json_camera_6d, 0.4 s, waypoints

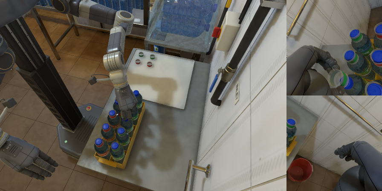R -343 209 631, 1 56 83, 92 33 -23, 96, tips 15 -12 123, 21 106 124, 4 106 125, -13 107 122, -28 104 102. L -81 76 846, 1 56 83, -38 -76 52, 29, tips 15 -25 124, 24 -70 125, 6 -69 125, -10 -42 58, -22 -41 52. Base. Camera 995, -1 -56 -83
{"right": {"position": [-0.343, 0.209, 0.631], "rotation": [0.401, -0.761, 0.510, 0.916, 0.330, -0.228], "gripper": 0.096, "thumb": [0.015, -0.012, 0.123], "index": [0.021, 0.106, 0.124], "middle": [0.004, 0.106, 0.125], "ring": [-0.013, 0.107, 0.122], "little": [-0.028, 0.104, 0.102]}, "left": {"position": [-0.081, 0.076, 0.846], "rotation": [-0.924, 0.320, -0.210, -0.383, -0.761, 0.524], "gripper": 0.029, "thumb": [0.015, -0.025, 0.124], "index": [0.024, -0.070, 0.125], "middle": [0.006, -0.069, 0.125], "ring": [-0.010, -0.042, 0.058], "little": [-0.022, -0.041, 0.052]}, "base": [0.000, 0.000, 0.000]}

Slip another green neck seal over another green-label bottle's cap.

{"right": {"position": [-0.342, 0.209, 0.631], "rotation": [0.401, -0.760, 0.511, 0.916, 0.330, -0.229], "gripper": 0.096, "thumb": [0.015, -0.012, 0.123], "index": [0.021, 0.106, 0.124], "middle": [0.004, 0.106, 0.125], "ring": [-0.013, 0.107, 0.122], "little": [-0.028, 0.104, 0.102]}, "left": {"position": [-0.081, 0.093, 0.871], "rotation": [-0.923, 0.320, -0.211, -0.384, -0.761, 0.523], "gripper": 0.014, "thumb": [0.015, -0.033, 0.123], "index": [0.023, -0.065, 0.124], "middle": [0.006, -0.066, 0.124], "ring": [-0.010, -0.043, 0.057], "little": [-0.022, -0.041, 0.052]}, "base": [0.000, 0.000, 0.000]}
